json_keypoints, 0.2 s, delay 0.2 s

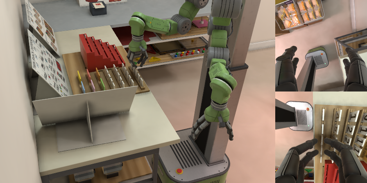R 363 -112 969, 0 0 -100, 100 7 0, 16, tips 18 -16 147, 18 16 147, -18 16 147, -18 -16 147. L 244 507 971, 0 0 -100, 95 -32 0, 126, tips 18 74 147, 18 -74 147, -18 -74 147, -18 74 147. Base. Camera 840 1282 1872, -26 -76 -60, -95 32 2
{"right": {"points": [363.0, -111.3, 1089.0, 345.4, -112.9, 969.0, 380.9, -110.4, 969.0], "thumb": [18.4, -16.1, 146.6], "index": [18.4, 15.6, 146.6], "middle": [-18.4, 15.6, 146.6], "ring": [-18.4, -15.6, 146.6]}, "left": {"points": [243.7, 506.6, 1090.9, 313.2, 483.4, 971.0, 174.8, 530.3, 970.8], "thumb": [18.4, 74.0, 146.6], "index": [18.4, -74.1, 146.5], "middle": [-18.4, -74.1, 146.5], "ring": [-18.4, 74.1, 146.5]}, "base": [0.0, 0.0, 0.000]}

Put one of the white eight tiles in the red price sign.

{"right": {"points": [364.8, -111.8, 1085.6, 346.7, -112.3, 965.6, 382.8, -112.0, 965.6], "thumb": [18.4, -16.4, 146.7], "index": [18.4, 16.6, 146.4], "middle": [-18.4, 16.6, 146.4], "ring": [-18.4, -16.6, 146.4]}, "base": [0.1, 0.1, 0.000]}
